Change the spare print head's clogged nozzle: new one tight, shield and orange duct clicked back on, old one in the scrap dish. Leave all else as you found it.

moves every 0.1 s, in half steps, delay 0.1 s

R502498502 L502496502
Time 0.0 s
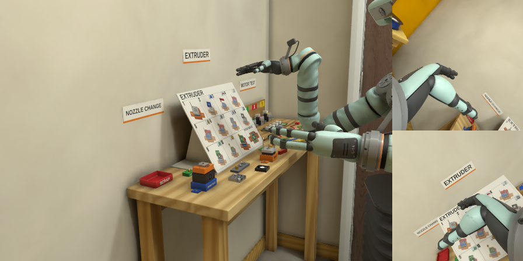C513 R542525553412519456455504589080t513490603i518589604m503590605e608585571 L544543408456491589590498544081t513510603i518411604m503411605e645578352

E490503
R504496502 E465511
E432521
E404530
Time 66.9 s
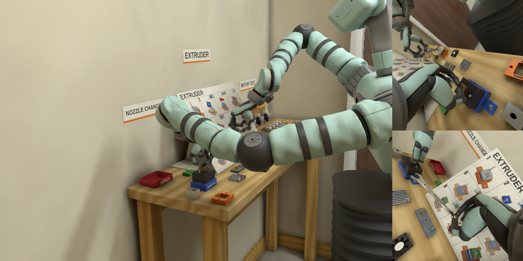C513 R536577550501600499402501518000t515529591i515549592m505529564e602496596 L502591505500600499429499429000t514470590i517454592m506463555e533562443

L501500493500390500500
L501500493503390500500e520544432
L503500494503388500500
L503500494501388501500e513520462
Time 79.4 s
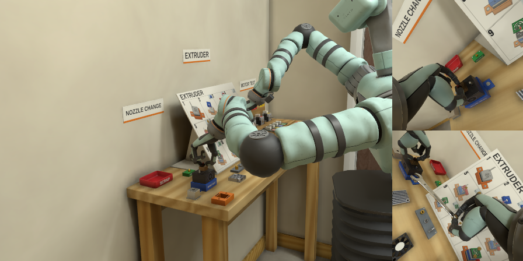C513 R536577550501600500402501518000t515529591i515549592m505529564e602496596 L502591504500600498588499452005t516472590i516448592m506463554e532557422

L500498500501616499500m500501506
L500498500501616499500i499501499m500500505
L500496503501614499500
L503496503501614499500
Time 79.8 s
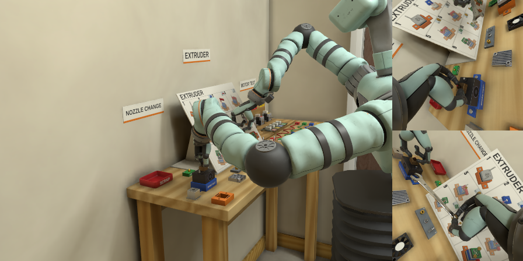C513 R536577550501600500402501518000t515529591i515549592m505529564e602496596 L501591504500600498518498402005t515473591i515448592m506464561e534561416

L504496501501616499500e488496585
L504496501500618500500
L506496503500616500500
L506496503500608500500
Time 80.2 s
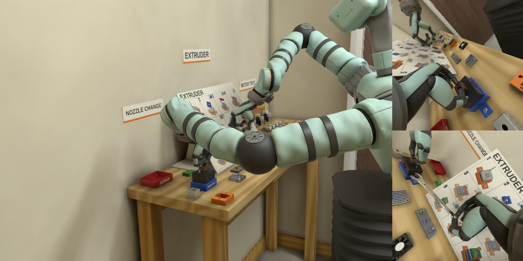C513 R535577550501600500402501518000t515529591i515549592m505529564e602496596 L502591505500600500427500431005t515473591i515448591m506463562e531557438

L504494501499566501500m500500501
L504494499497522503500
L503496494
hold
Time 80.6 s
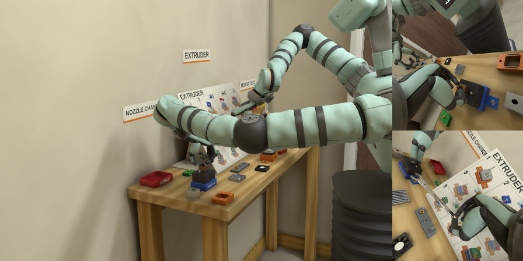C513 R536577550501600499402501518000t515529591i515549592m505529564e602496596 L502591505500600500410500456005t515473591i515448591m506464562e532553447

Lt500497499i500502500
Lt500495499i501505500
Lt500496500
Lt500497500i501505500
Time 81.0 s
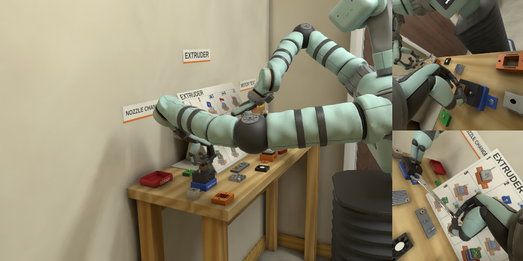C513 R536577550501600500402501518000t515529591i515549592m505529564e602496596 L502591505499600500410499456001t515470590i515451592m506464562e532553448

Lt500502500i499500500
Lt500498498i500503498m500500499
L501498499500492500500m500500498
L501498499500450500500t501496498i501504498m500500497
L501498496500406500500t500497499
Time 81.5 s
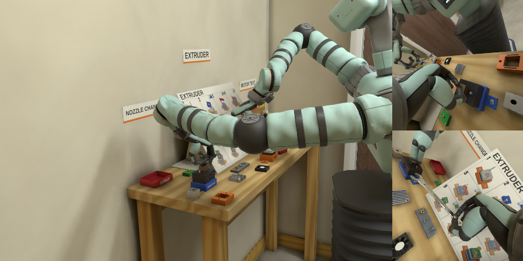C513 R536577550501600499402501518000t515529591i515549592m505529564e602496596 L502591505499600500412499453000t515470590i515452591m506463562e532553447

L500498494500388500500m500500497
L500498494501384501500t501495498i501505498
L500498494501382501500m500500497
L503500494501382501500t501495498i501506497e512504432
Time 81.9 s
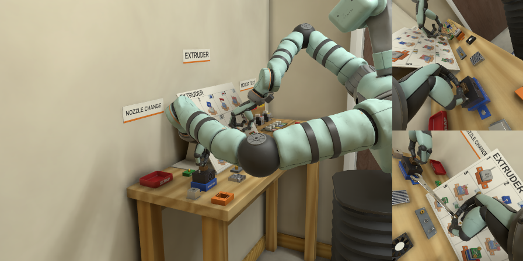C513 R536577550501600499402501518000t515529591i515549592m505529564e602496596 L501590505499600498471498404000t514470590i516452592m506463558e532560425

L503500494501382501500t501495498i501507496m500500498
L504500496501384501500t501494498i501508496m500499498
L504500496503384503500t501494497i501509495
L504500496503382503500t501493497m500499498
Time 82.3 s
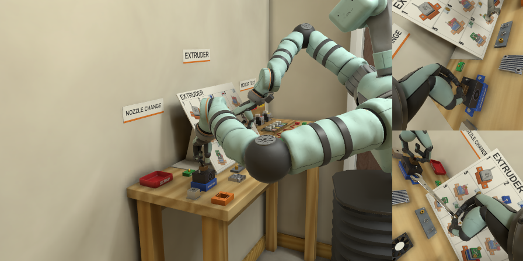C513 R536577550501600499402501518000t515529591i515549592m505529564e602496596 L501590505500600498557498418000t515469590i516452592m506463556e533558415

L504500496501382501500
L506498497501382501500m500500498
L506498497499382501500
L504498499499392501500
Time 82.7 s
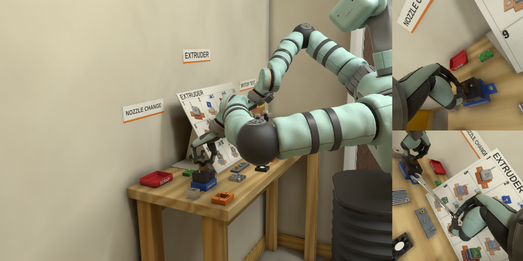C513 R536577550501600500402501518000t515529591i515549592m505529564e602496596 L502590504501600500600499505000t515469589i515452592m506462553e530548433

L503498497499434504500
L503498497500476503500
L501498496
hold
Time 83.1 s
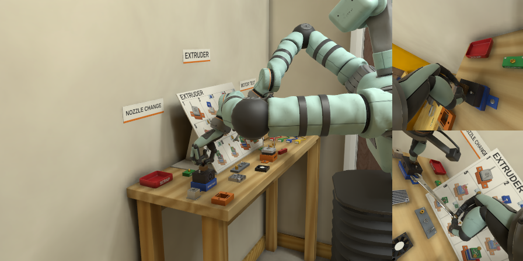C513 R536577550501600499402501518000t515529591i515549592m505529564e602496596 L502590504499600500590501545000t515469590i515452592m506462553e530543440

hold
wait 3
Lt500494497i502508495
L501498499500502500500t500498499i501504498
L501498499500504500500t500501500i500499500
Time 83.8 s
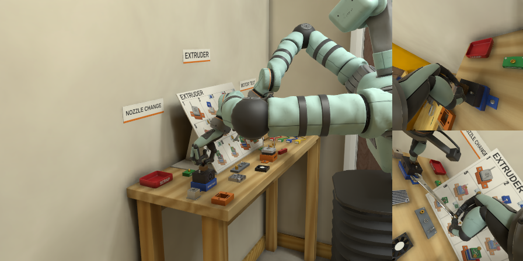C513 R536577550501600499402501518000t515529591i515549592m505529564e602496596 L502590504500600500590500544000t515469590i516452592m506462553e530543440

L501498499500514500500
L501500499499554499500t500502500i499498500
L501498499499594499500t500503500i499497500
L501496496501610499500t500502500
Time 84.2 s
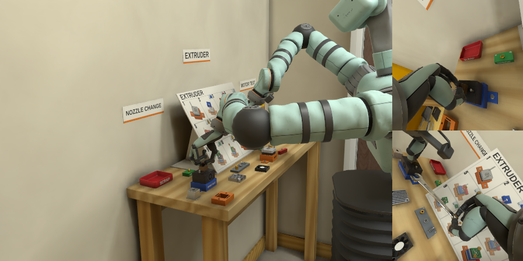C513 R536577550501600499402501518000t515529591i515549592m505529564e602496596 L502591505501600499599499516002t515471590i515450592m506462553e530547436

L500496497501614499500i500498500
L500498500501614501500
L501498501503614500500m500500501
L501496501501616499500m500501505
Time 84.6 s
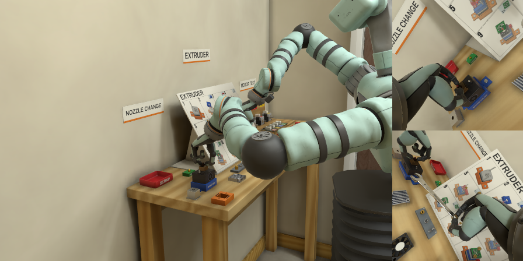C513 R536577550501600500402501518000t515529591i515549592m505529564e602496596 L502591504500600498576499435004t515472590i515448592m506462553e533557418

L499496501501616499500t500501501
L499496501501614499500m500500505
L503496503501614499500m500500504
L503496503501614499500m500500504
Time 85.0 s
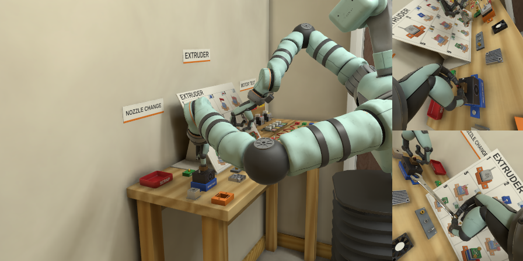C513 R536577550501600500402501518000t515529591i515549592m505529564e602496596 L501591504500600498499498400005t515473590i515448592m506463558e533560418

L504496501501614499500
L506496503501614499500
L506494503500608500500m499500501
L506494500499566501500
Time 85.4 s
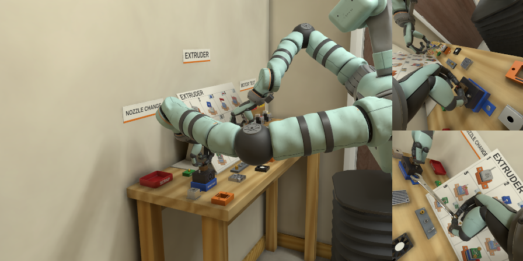C513 R536577550501600500402501518000t515529591i515549592m505529564e602496596 L502591505501600500423501436005t515473591i515448592m506463561e531557437

L504496499499522501500
hold
hold
hold
